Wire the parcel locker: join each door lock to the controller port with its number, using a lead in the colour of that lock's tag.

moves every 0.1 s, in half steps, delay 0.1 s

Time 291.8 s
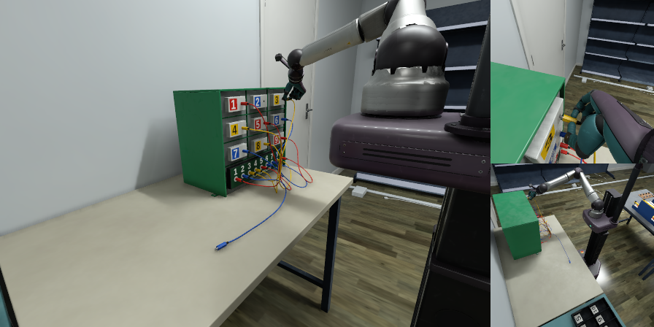C518 R549515539463585537567497574001t517535606i519557608m507545563r490543556l478542551e615450442

Rt503513493i502487493
Rt504515492i502486492
Rt504516491i498486491
hold
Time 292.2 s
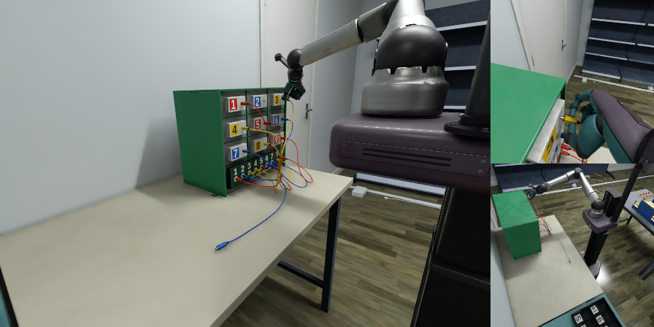C518 R548515540463585537567497574000t517535606i522555608m507545563r490543556l478542551e614450442

Rt504515492i503486491
hold
hold
R505500494
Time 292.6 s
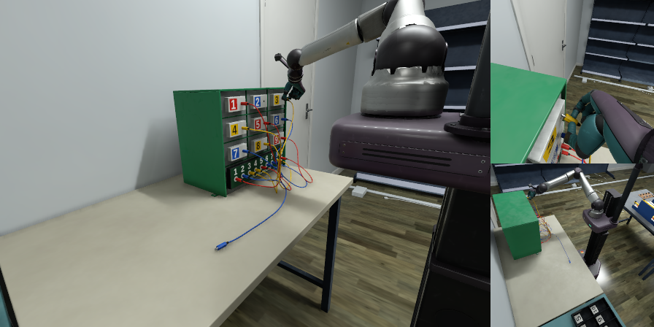C518 R548515540463585537567496574000t518535605i519556608m507545563r490543556l478542551e614450442

R512498487
R518498481e518498488
R521498481t503513493i503488493
R516498485t502509496i502492496
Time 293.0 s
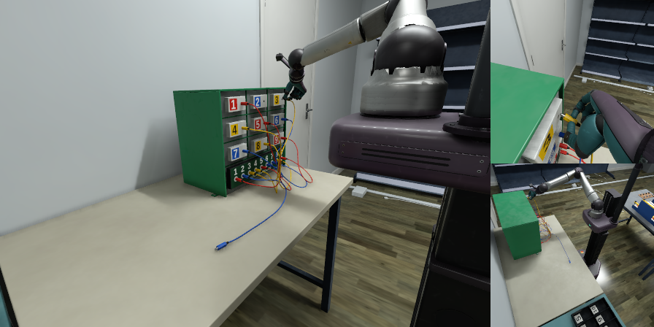C518 R550515539463585537567497574001t519535606i519556608m507545563r490543556l478542551e616449441

R510496490t501507497i501494497
hold
Ri501493496
hold
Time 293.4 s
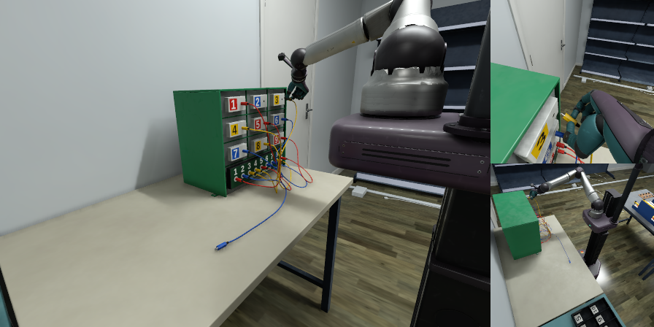C518 R552515537463585537567497574001t520534606i518556608m507545563r490543556l478542551e618449440

hold
R498498496496500495500
R498500496493498493500
R497500498491498489500
R498500499491498489500
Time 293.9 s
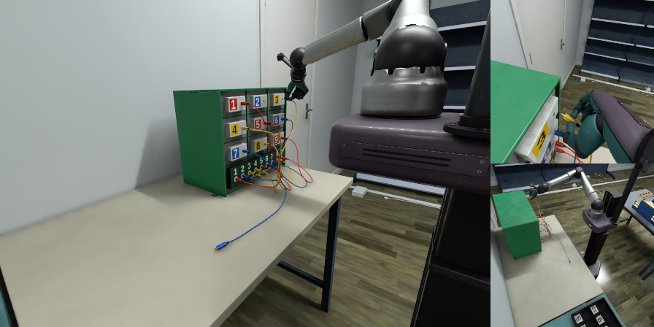C518 R551515537465587535567497574001t520534606i518556608m507545563r490543556l478542551e617449440

R498498499491498489500
R497500498491498489500
R498500499491498489500
R498500499489498487500
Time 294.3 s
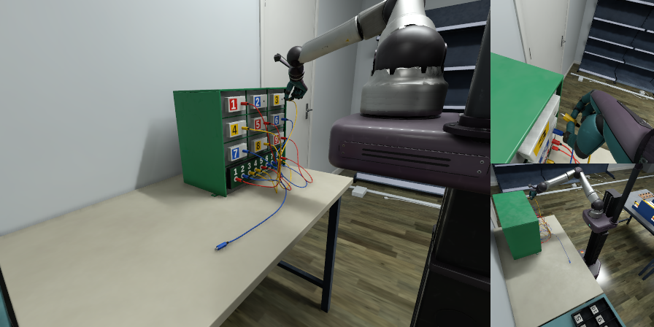C518 R551516537471591530566496575001t520534606i518556608m507545563r490543556l478542551e614448441

R497500498489498487500
R497498498489498487500
R497500498491498489500
R498498499491498489500
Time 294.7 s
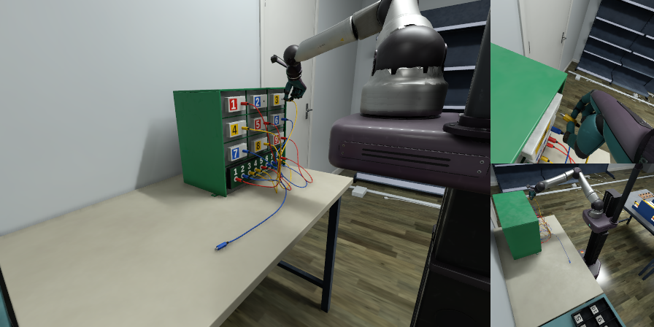C518 R551516538477594524564496576001t520534606i518556608m507545563r490543556l478542551e611448443

R500500497491498489500
R500500497493498490500
hold
R500498497
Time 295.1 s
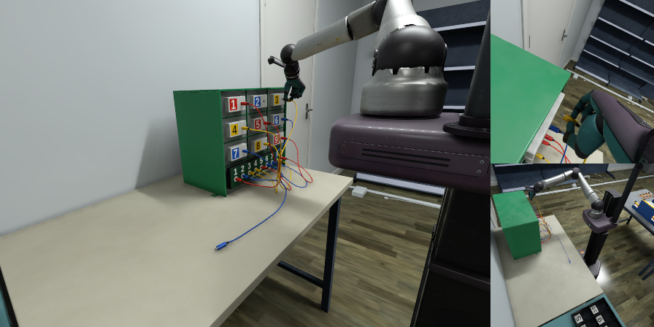C518 R551517537482597519563496577001t520534606i518556608m507545563r490543556l478542551e608448444

R500498497498500499500
hold
Rt499507497
hold
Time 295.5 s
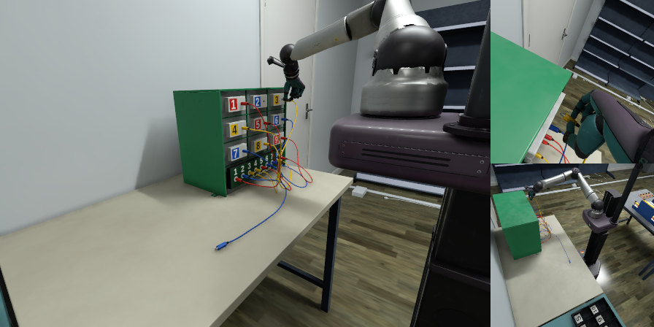C518 R551517538483597518563497577001t520534606i518556608m507545563r490543556l478542551e607449445

R498496499
R495496504
R490496507
R489498509
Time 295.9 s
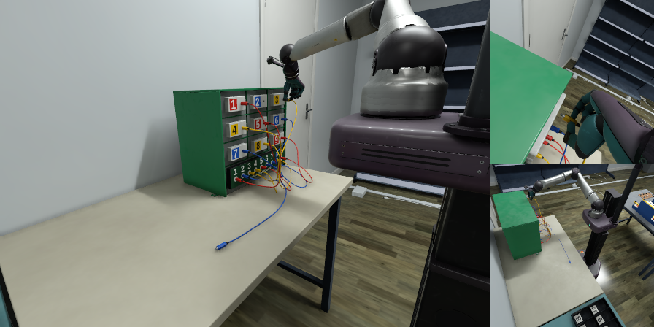C518 R550517538483597518563497577001t518534606i518556608m507545563r490543556l478542551e606449445

R490496507
R492496504
R490494503i502492495
R492496501t502509496i502490494
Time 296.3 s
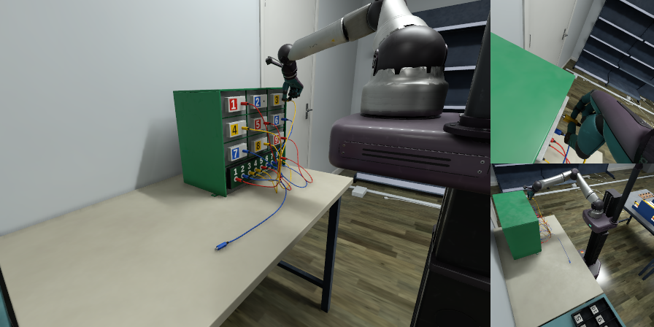C518 R550516539483597518563497577001t517535606i518556608m507545563r490543556l478542551e605450446

Rt503511495i502489493
R493498500t503512493i502488492
Rt504514492i503486491
Rt504515492i503485490
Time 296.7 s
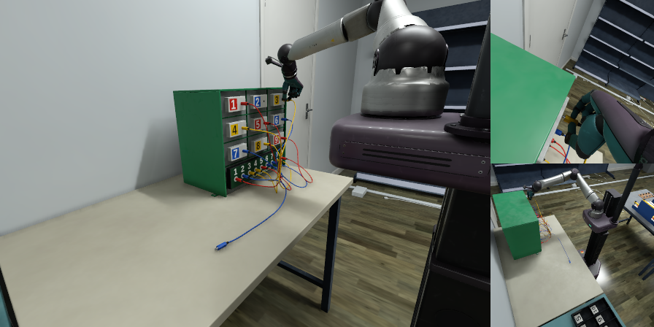C518 R549516540483597518564497577001t517535606i520556608m507545563r490543556l478542551e604450446

hold
hold
hold
hold
hold
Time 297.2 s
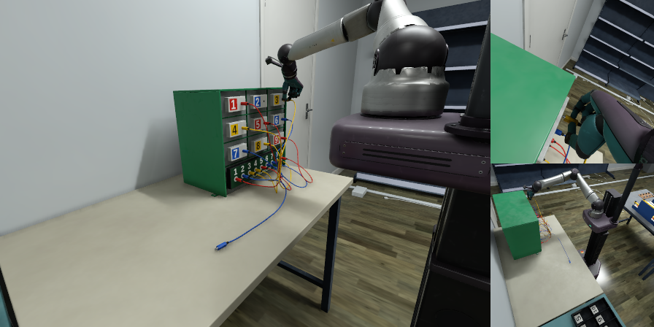C518 R549516540483597518563497577001t517535606i519556608m507545563r490543556l478542551e604450446

R498498496
R506498492
R507494490
R509492491
R507492493t502511494i502489493
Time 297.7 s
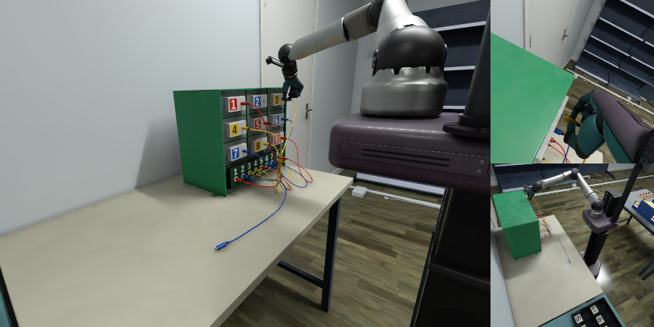C518 R550516539483597518563497577001t518535606i519556608m507545563r490543556l478542551e605449446

Rt502507497i501493496
R504496495
Rt501507497
hold
